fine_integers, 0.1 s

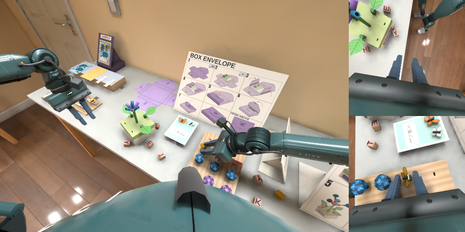R 419 -91 53, 27 58 -77, 90 -43 0, 29. L 429 347 177, -17 -29 -94, -87 49 0, 24. Base. Head 5 48. Camera 108 7 572, 67 6 -74, 9 -100 0
41896,-9057,5266,-22475,-14135,-8068,2942,42888,34656,17656,14340,-24443,2442,2423,0,0,0,875,8298

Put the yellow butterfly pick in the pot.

41824,-9043,5172,-22486,-14124,-8072,2942,42882,34650,17659,14339,-24442,2445,2423,2,1,0,878,8300
